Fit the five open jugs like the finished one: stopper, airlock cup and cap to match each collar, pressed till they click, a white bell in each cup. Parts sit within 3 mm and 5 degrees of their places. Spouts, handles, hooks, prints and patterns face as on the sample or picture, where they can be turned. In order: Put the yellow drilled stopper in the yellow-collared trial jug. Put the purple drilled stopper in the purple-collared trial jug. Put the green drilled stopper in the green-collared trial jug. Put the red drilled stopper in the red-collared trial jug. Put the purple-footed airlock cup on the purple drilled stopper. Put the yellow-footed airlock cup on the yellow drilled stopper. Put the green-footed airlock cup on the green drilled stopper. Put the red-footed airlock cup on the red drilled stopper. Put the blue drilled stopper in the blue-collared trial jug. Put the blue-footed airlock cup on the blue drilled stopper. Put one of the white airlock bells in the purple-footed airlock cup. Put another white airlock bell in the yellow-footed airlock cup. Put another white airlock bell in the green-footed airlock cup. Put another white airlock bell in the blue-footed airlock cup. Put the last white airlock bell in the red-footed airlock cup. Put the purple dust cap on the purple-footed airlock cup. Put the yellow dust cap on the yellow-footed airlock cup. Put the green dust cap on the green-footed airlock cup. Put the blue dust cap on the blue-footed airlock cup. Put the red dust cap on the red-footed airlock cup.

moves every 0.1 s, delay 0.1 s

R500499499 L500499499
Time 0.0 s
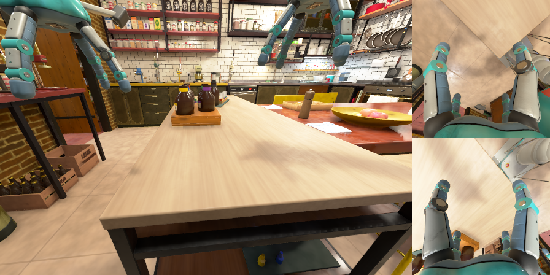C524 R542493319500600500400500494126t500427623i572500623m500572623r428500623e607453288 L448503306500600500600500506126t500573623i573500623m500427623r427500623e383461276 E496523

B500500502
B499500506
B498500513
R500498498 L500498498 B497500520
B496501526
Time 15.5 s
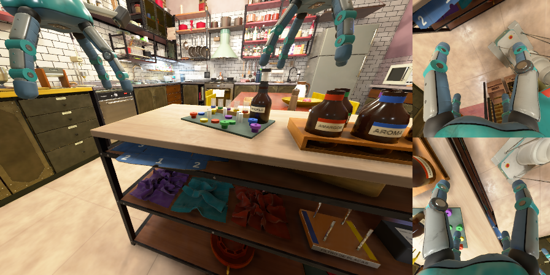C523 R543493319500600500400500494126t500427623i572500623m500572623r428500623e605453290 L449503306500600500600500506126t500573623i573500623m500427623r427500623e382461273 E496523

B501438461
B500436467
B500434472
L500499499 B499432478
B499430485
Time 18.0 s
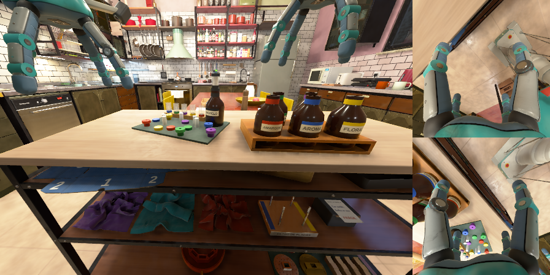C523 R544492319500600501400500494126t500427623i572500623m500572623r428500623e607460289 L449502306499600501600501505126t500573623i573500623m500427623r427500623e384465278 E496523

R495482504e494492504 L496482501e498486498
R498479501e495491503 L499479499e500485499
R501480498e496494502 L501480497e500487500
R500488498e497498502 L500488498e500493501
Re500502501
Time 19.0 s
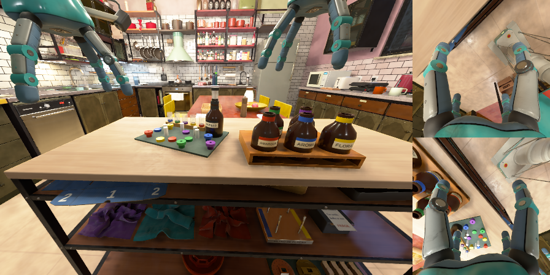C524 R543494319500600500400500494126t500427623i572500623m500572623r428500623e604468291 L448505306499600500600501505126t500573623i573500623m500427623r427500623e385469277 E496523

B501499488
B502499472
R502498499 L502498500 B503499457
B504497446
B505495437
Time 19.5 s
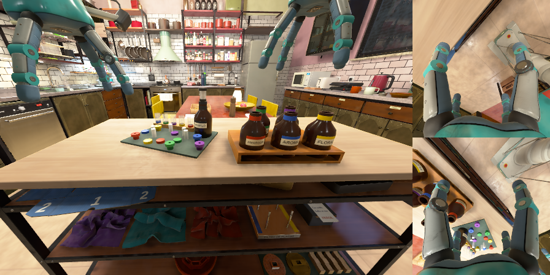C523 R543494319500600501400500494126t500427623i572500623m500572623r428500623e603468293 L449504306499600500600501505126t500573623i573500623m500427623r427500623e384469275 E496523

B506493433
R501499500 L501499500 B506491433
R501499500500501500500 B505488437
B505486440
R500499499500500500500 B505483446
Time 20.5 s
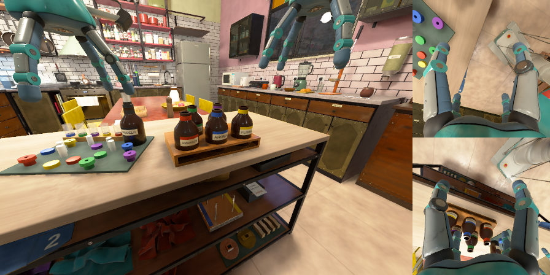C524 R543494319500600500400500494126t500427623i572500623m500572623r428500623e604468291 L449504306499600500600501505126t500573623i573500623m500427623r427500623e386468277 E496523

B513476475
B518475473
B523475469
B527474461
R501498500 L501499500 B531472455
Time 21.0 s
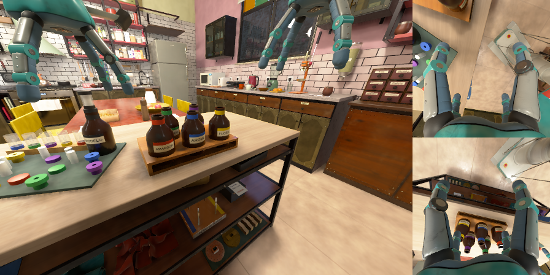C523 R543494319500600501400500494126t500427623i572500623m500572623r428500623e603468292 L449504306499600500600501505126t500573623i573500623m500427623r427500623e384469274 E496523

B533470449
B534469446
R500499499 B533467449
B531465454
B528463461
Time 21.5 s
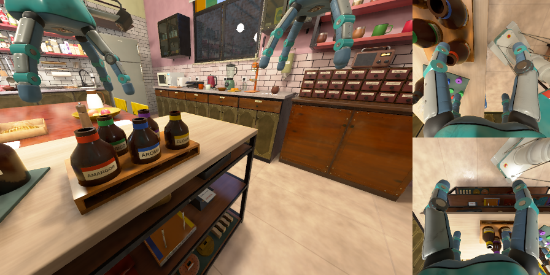C523 R543494319500600500400500494126t500427623i572500623m500572623r428500623e603468292 L449504306499600500600501505126t500573623i573500623m500427623r427500623e384469273 E496523

B525461469
B520460481
B514458493
R499498498 B507457508
L499497496
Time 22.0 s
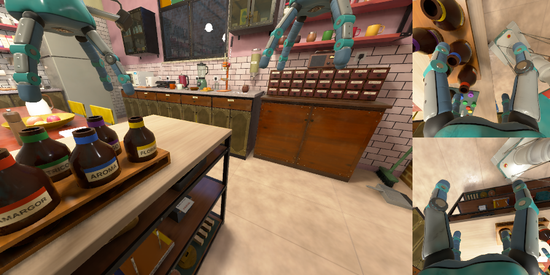C524 R543494319500600500400500494126t500427623i572500623m500572623r428500623e604468290 L449505306499600500600501505126t500573623i573500623m500427623r427500623e385468276 E496523

hold
hold
L503499500
hold
hold
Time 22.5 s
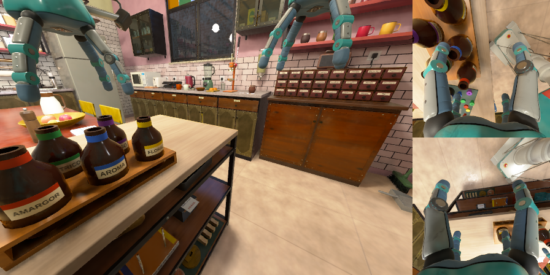C524 R543494319500600500400500494126t500427623i572500623m500572623r428500623e604468291 L449504306499600500600501505126t500573623i573500623m500427623r427500623e385468277 E496523

hold
hold
hold
B500500500
E509498
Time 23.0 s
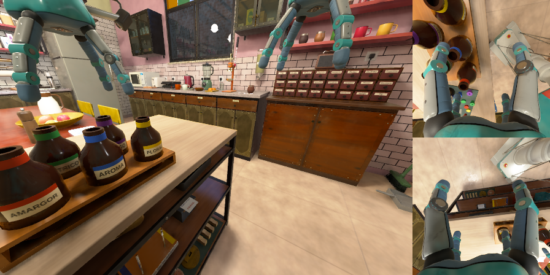C524 R543494319500600500400500494126t500427623i572500623m500572623r428500623e604468291 L449504306499600500600501506126t500573623i573500623m500427623r427500623e386468277 E496523

E531494
E563488
E596482
E623477
E639474
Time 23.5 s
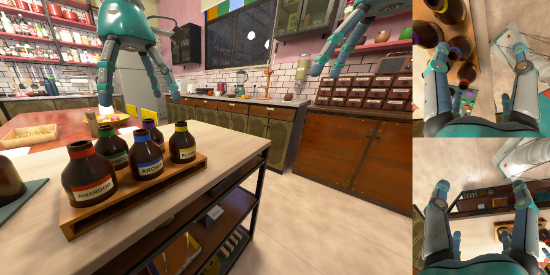C520 R567496303500600500403500522126t500427623i572500623m500572623r428500623e618470259 L473506317499600500597501478126t500573623i573500623m500427623r427500623e404470307 E512520

E643473
E634475
E612479
E580485
hold
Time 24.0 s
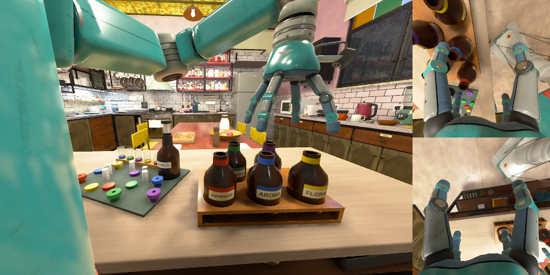C513 R602499240500600500440500580126t500427623i572500623m500572623r428500623e612473174 L539509312500600501560501420126t500573623i573500623m500427623r427500623e480473349 E553513

hold
hold
hold
hold
hold
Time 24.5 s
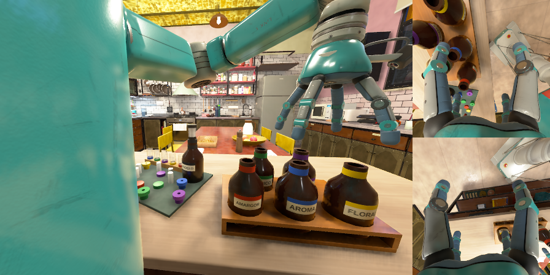C512 R603499229500600500449500586126t500427623i572500623m500572623r428500623e606473162 L548509307500600501551501414126t500573623i573500623m500427623r427500623e493474350 E559512

hold
R496498491e499495490 L494493503500498500500t500493500i493500500m500507500r507500500e493491503
R492498482e498488478 L489489508500495500500t500488500i488500500m500512500r512500500e486483505
R487498472e496483468 L479489515500492500500t500489500i488500500m500512500r512500500e474487510
R484499466e493480461 L470493522500489500500t500491500i489500500m500511500r511500500e465493512
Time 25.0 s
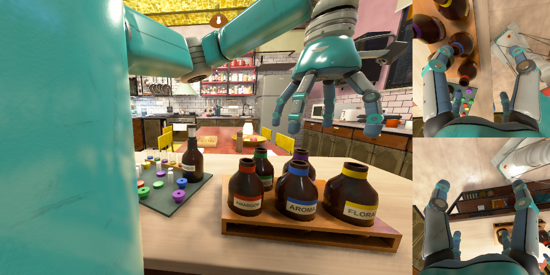C512 R601499224500600500449500586126t500427623i572500623m500572623r428500623e605471158 L545507310500600501555501416115t500564623i564500624m500436624r436500624e490470351 E559512

R483499462e489481458 L463497529500488500500t500494500i489500500m500511500r511500500e453495515
R483498461e488488459 L460497533500488500500t500494500i489500500m500511500r511500500
R483498461e487494461 L458498533500489500500t500495500i489500500m500511500r511500500
R483498462e485495462 L458499533500489500500t500494500i489500500m500511500r511500500
R485499465 L459499534500488500500t500493500i489500500m500511500r511500500
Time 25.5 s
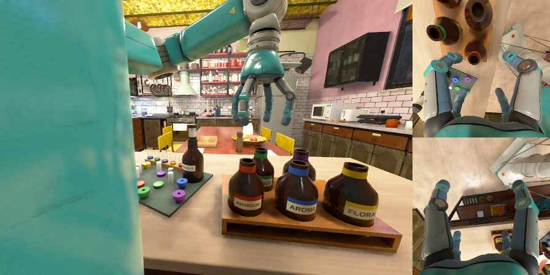C512 R592500204501600501449500586126t500427623i572500623m500572623r428500623e600463136 L525506326500600501571501430089t500554624i549500623m500451624r451500623e465466358 E559512

R486499468 L458499534500488500500t500492500i488500500m500512500r512500500
R489499475 L458499534500489500500t500491500i489500500m500511500r511500500
R493498484 L458499533500489500500t500491500i495500500m500505500r505500500
R497498492 L458499534500488500500t500490500i496500500m500504500r504500500
L459499534500488500500t500496499i492500498m500508498r508500498
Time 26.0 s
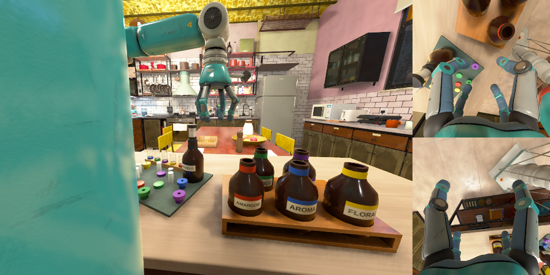C512 R587499191501600501449500586126t500427623i572500623m500572623r428500623e591461120 L503506345500600500585500447064t500542624i535500624m500465624r465500624e434460353 E559512

L459499535501488500500t500480494i469500488m500531488r531500488
L458499535501489500500t500496499i497500499m500503499r503500499
L458499534500489500500t500481494i480500491m500520491r520500491
L458499534500488501500t500505503i516500505m500484505r484500505
L458500534500488501500
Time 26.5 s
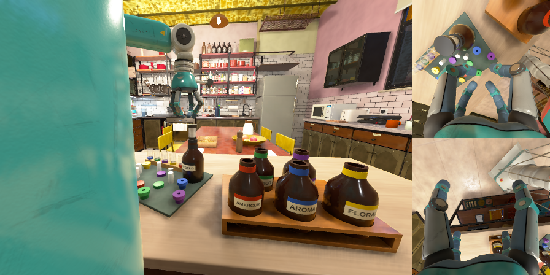C512 R587499191500600500449500586126t500427623i572500623m500572623r428500623e591461120 L480506363500600500594500467028t500525620i517500618m500483618r483500618e414450339 E559512

L458500533501489500500
R499499500 L458499534501489500500t500504501
L458499534500488500500
L458499534500488500500
L458500533500489501500e497502499
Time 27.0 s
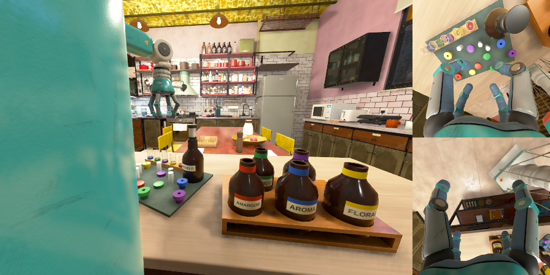C512 R586499191500600500449500586126t500427623i572500623m500572623r428500623e591461120 L458507382501600500599499489052t500533623i533500623m500467623r467500623e408445331 E559512

L458499533501489501500e499505503
L459500534501488500500
L459502533500488500500
L460505532500489501500
R500499500 L462515530500489501500
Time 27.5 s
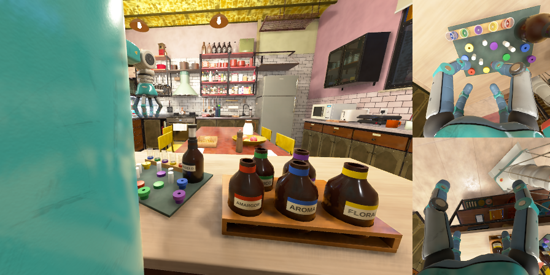C512 R586499191500600500449500586126t500427623i572500623m500572623r428500623e591461120 L436508400501600500599499510053t500533623i533500623m500467623r467500623e408447333 E559512

L467527526501489501500
L477539518501488500500
L486545511501488500500
L493543505500490500500
L498536501500492500500
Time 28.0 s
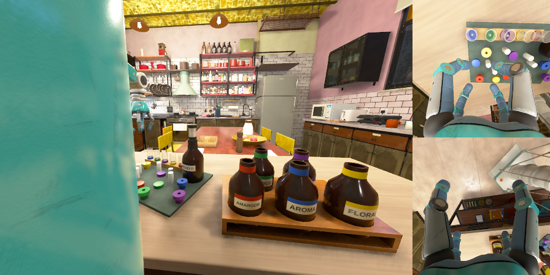C512 R587499191500600500449500586126t500427623i572500623m500572623r428500623e591461120 L423526411500600500595500531053t500533623i533500623m500467623r467500623e413454341 E559512

L500526499501494500500
L500516499501496500500
L500507499500498500500
hold
L499499500
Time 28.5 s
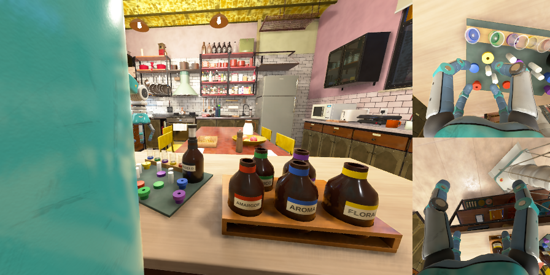C512 R587499191500600500449500586126t500427623i572500623m500572623r428500623e591461120 L423537411500600500592500539053t500533623i533500623m500467623r467500623e415457344 E559512

hold
hold
hold
hold
R499498499 L499498499
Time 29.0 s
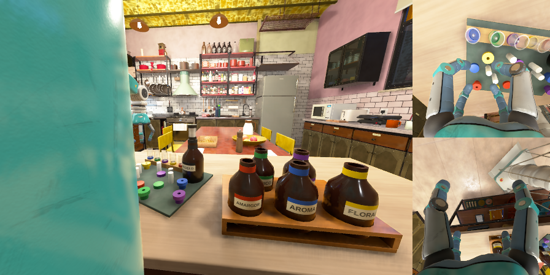C512 R587499191500600500449500586126t500427623i572500623m500572623r428500623e591461120 L423537411500600500592500539053t500533623i533500623m500467623r467500623e416458344 E559512

hold
hold
R500498500 L500499500
hold
L501503499
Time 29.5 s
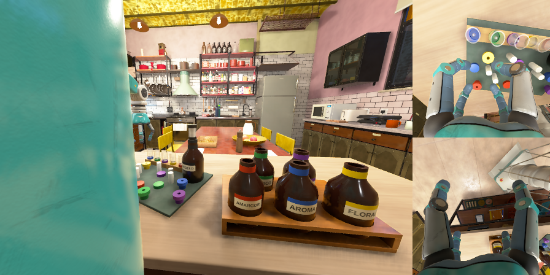C512 R586499191500600500449500586126t500427623i572500623m500572623r428500623e591460120 L423537411500600500592500539053t500533623i533500623m500467623r467500623e415457344 E559512

L502512497
L504523496
L506533494
L507536494
L506536493
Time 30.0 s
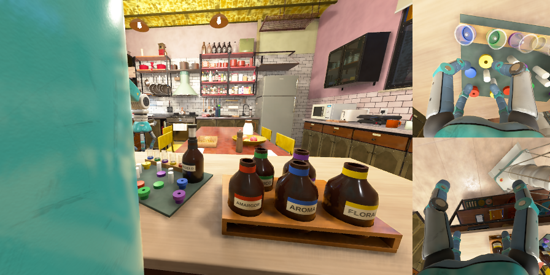C512 R586499191500600500449500586126t500427623i572500623m500572623r428500623e591460120 L425549409500600500592500539053t500533623i533500623m500467623r467500623e417460345 E559512

L505529495
L503521496
L502511497
L501504498
hold
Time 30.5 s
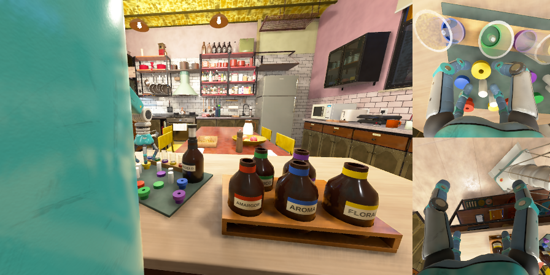C512 R586499191500600500449500586126t500427623i572500623m500572623r428500623e591460120 L427561407500600500592500539053t500533623i533500623m500467623r467500623e419465348 E559512

hold
hold
L500505501
L500510502
L499510501
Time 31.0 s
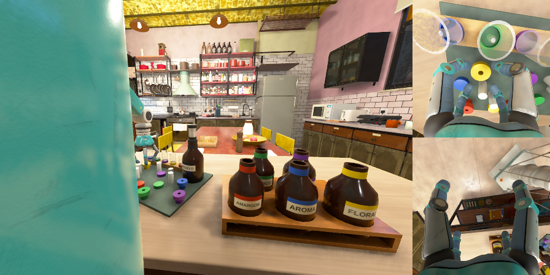C512 R586499191500600500449500586126t500427623i572500623m500572623r428500623e591460120 L428563407500600500592500539053t500533623i533500623m500467623r467500623e420466349 E559512

L499506500
L499502500
L500500500
hold
Lt500495500i496500500m500504500r504500500
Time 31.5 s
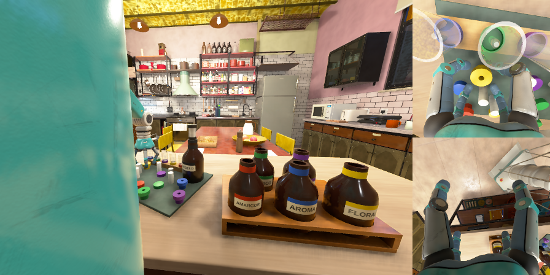C512 R586499191500600500449500586126t500427623i572500623m500572623r428500623e591460120 L428565407500600500592500539053t500533623i533500623m500467623r467500623e421468350 E559512

Lt500488500i488500500m500512500r512500500
Lt500488500i488500500m500512500r512500500
Lt500495498i493500498m500507498r507500498
Lt500485493i478500490m500522490r522500490
Lt500474484i464500476m500536475r535500476
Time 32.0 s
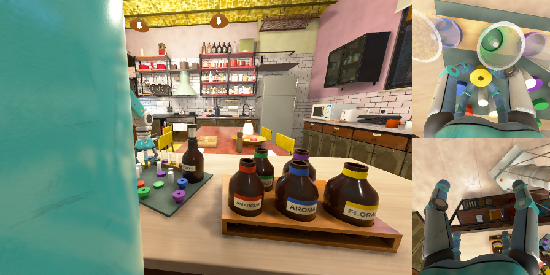C512 R586499191500600500449500586126t500427623i572500623m500572623r428500623e591460120 L428565407500600500592500539034t500523623i524500623m500476623r476500623e421468350 E559512

Lt500468478i458500466m500543465r542500466
Li459500467m500542466r541500467
Lt500470479m500541467r540500468
hold
hold
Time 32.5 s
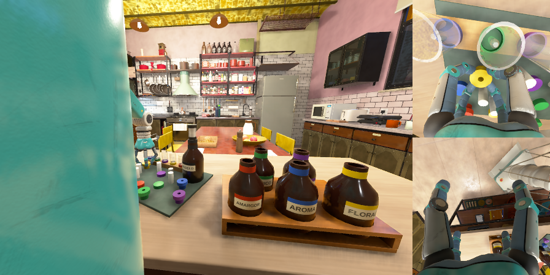C512 R586499191500600500449500586126t500427623i572500623m500572623r428500623e591460120 L428565407500600500592500539030t500521622i522500622m500478622r479500622e421468350 E559512

L499492500
L499483500
L500473499
L501465499
L500454500
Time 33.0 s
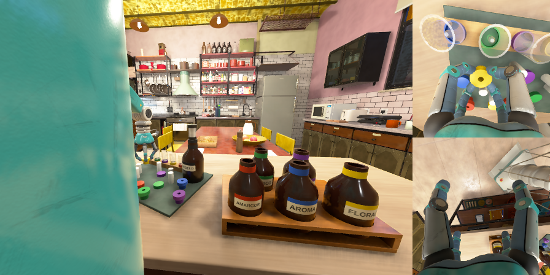C512 R586499191500600500449500586126t500427623i572500623m500572623r428500623e591460120 L428557407500600500592500539030t500521622i522500622m500478622r479500622e419465348 E559512

L500447500
L500444500
L500444500e489486486
L500444500
L500445500
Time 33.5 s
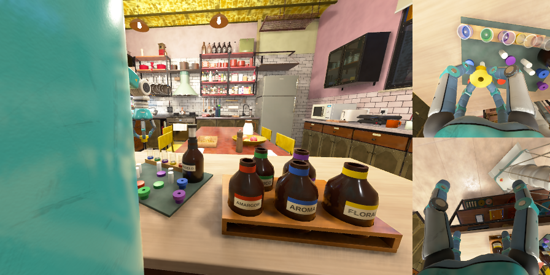C512 R586499191500600500449500586126t500427623i572500623m500572623r428500623e591460120 L428529407500600500592500539029t500521622i522500622m500478622r479500622e413454341 E559512

L502444499
L507446496
L518452490
L530462484
L539477478
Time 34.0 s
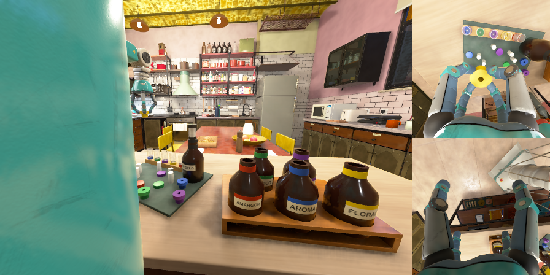C512 R586499191501600500449500586126t500427623i572500623m500572623r428500623e591460120 L433501404500600500592500539029t500521622i522500622m500478622r479500622e411449336 E559512

L545492474
L547500473e499501500
L548504472
L548505472
L548506472499500499500
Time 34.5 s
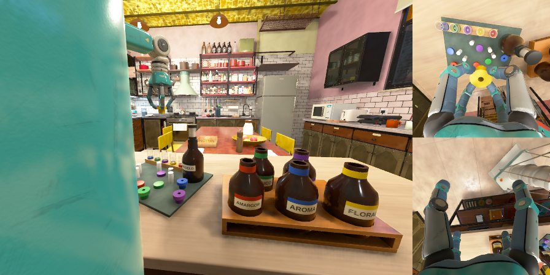C512 R586499191500600500449500586126t500427623i572500623m500572623r428500623e591460120 L457499390499600501592501539029t500521622i522500622m500478622r479500622e410448335 E559512

L548505473
L547505473
L548505472
L548505472
L547505473
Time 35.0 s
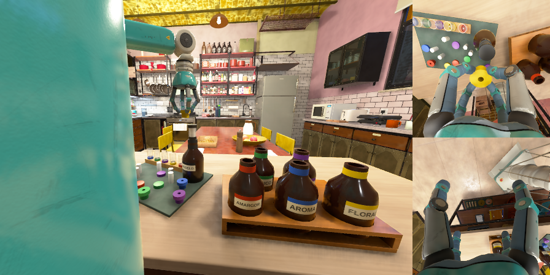C512 R586499191500600500449500586126t500427623i572500623m500572623r428500623e591460120 L483502375499600500592500539029t500521622i522500622m500478622r479500622e417452342 E559512

L547505472
L547505472
L547505472e539517519
L547505472e543515516
L547504472
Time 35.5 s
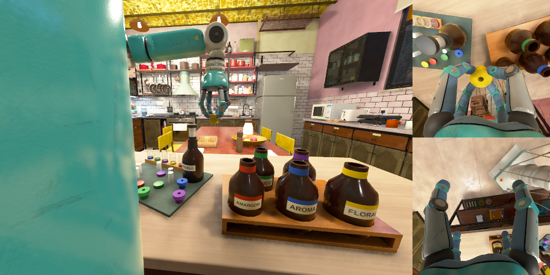C512 R586499191501600500449500586126t500427623i572500623m500572623r428500623e591460120 L509505360500600500592500539029t500521622i522500622m500478622r479500622e435463354 E559512

L547505472
L547505472
L547505472499500499500
L546505472
L546505473
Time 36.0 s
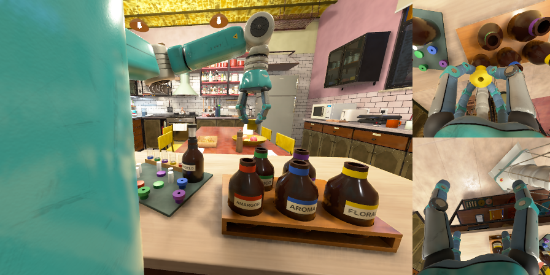C512 R586499191501600500449500586126t500427623i572500623m500572623r428500623e591460120 L534509345500600500592500539029t500521622i522500622m500478622r479500622e462471359 E559512

L546505473
L547505472
L546504472
L547504472
L547505472
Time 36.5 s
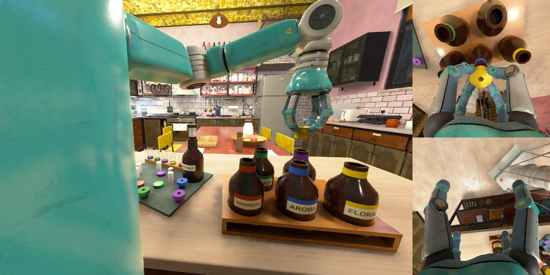C512 R586499191501600500449500586126t500427623i572500623m500572623r428500623e591460120 L560512330500600499592500539029t500521622i522500622m500478622r479500622e490474352 E559512

L546506473501500499500
L544508474
L537512478
L527515483
L514516491
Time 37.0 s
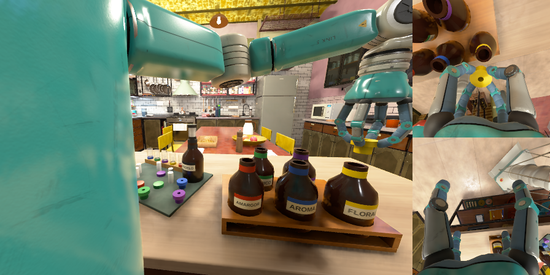C512 R586499191500600500449500586126t500427623i572500623m500572623r428500623e591460120 L583518317500600500592500539029t500521622i522500622m500478622r479500622e512476336 E559512

L504513497
L500507499
L499502499
hold
hold
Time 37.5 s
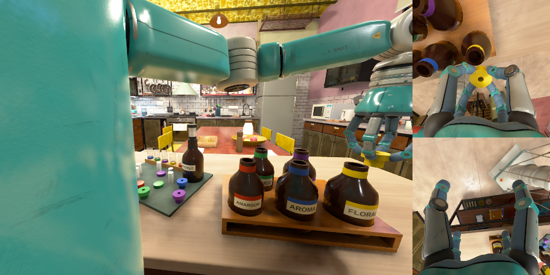C512 R586499191500600500449500586126t500427623i572500623m500572623r428500623e591460120 L585523315500600500592500539029t500521622i522500622m500478622r479500622e516479333 E559512

L499498500
hold
L499498502
L499499507
L498499512
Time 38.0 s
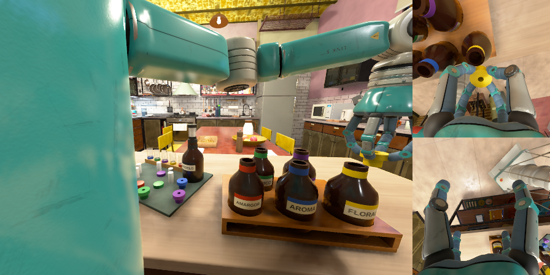C512 R586499191500600500449500586126t500427623i572500623m500572623r428500623e591460120 L585523316500600500592500539029t500521622i522500622m500478622r479500622e515479333 E559512

L498500515
L498501514
L499502509
L499502504
L499503500
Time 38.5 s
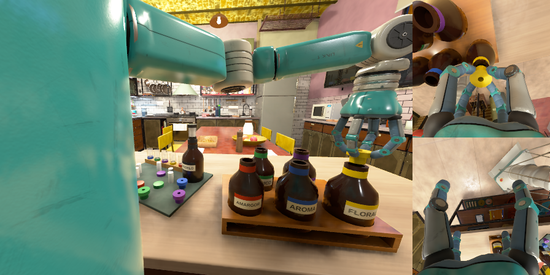C512 R586499191500600500449500586126t500427623i572500623m500572623r428500623e591460120 L585524322500600500592500539029t500521622i522500622m500478622r479500622e514479334 E559512

L499503499
L499505499
L499507500
L499508500
L499508500
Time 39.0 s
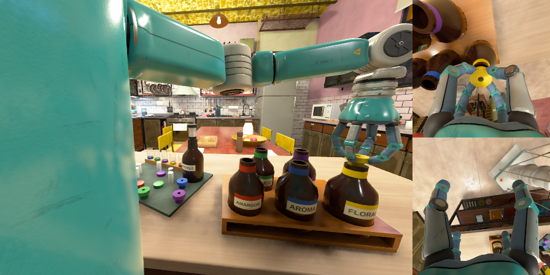C512 R586499191500600500449500586126t500427623i572500623m500572623r428500623e591460120 L585527322500600500592500539029t500521622i522500622m500478622r479500622e514481335 E559512

L499507500
L499506500
L499508500
L499511500500500501500
L499514500
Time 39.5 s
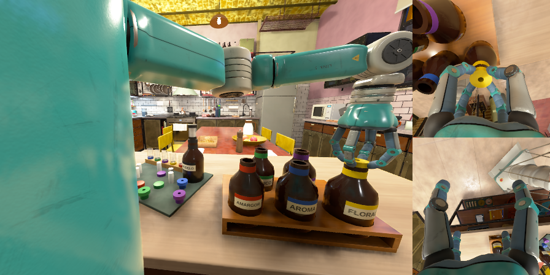C512 R586499191501600500449500586126t500427623i572500623m500572623r428500623e591460120 L585530323501600500592499539029t500521621i521500621m500478621r479500621e514482335 E559512

L499514500
L499514500
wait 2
L499506500t500484491i476500487m500524487r524500487
L499499500t500501500i499500500m500501500r501500500
L499498500t500501500i501500500m500499500r499500500
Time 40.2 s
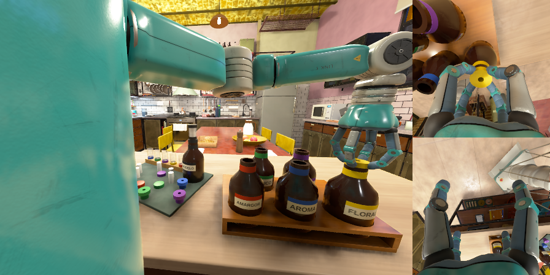C512 R586499191500600500449500586126t500427623i572500623m500572623r428500623e591460120 L585530322500600500592500539030t500521621i522500622m500478622r478500622e514482335 E559512

L499498500t500502500i502500500m500498500r498500500
Lt500503500i503500500m500497500r497500500
L499497500t500507500i507500500m500493500r493500500
L499490500t500508501i508500501m500493501r492500501
L496481500
L484478502
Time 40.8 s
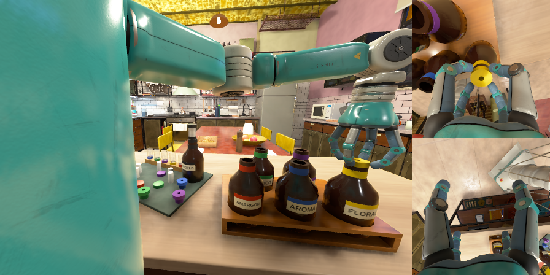C512 R586499191500600500449500586126t500427623i572500623m500572623r428500623e591460120 L585528322500600500592500539045t500529622i529500622m500471622r471500622e514481334 E559512

L470481505m500498500
L458488509
L452495510m500499500
L449499509
L448501509t500501500
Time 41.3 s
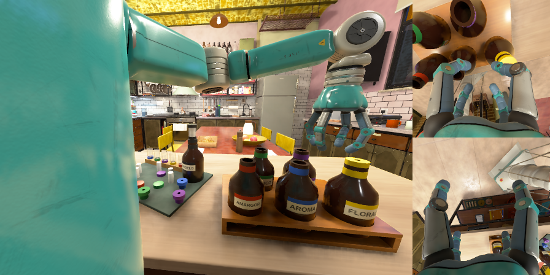C512 R586499191500600500449500586126t500427623i572500623m500572623r428500623e591460120 L569521326500600500592500539051t500532623i532500623m500468623r468500623e500478346 E559512

L448502509
L448502510
L448502510499500501500
L449502510
L449502509
